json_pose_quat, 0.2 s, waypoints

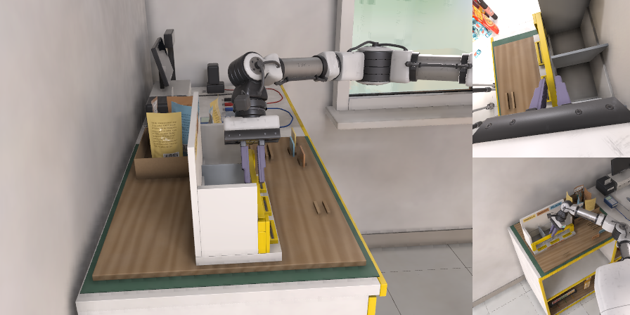R 779 332 102, -22 51 -83, 92 39 0, 17. Base. Camera 499 1170 527, 32 -86 -40, -94 -34 -3
{"arm": {"position": [0.779, 0.332, 0.102], "rotation": [0.241, -0.530, -0.797, -0.159], "gripper": 0.017}, "base": [0.000, 0.000, 0.000]}

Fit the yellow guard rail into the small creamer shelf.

{"arm": {"gripper": 0.026}}
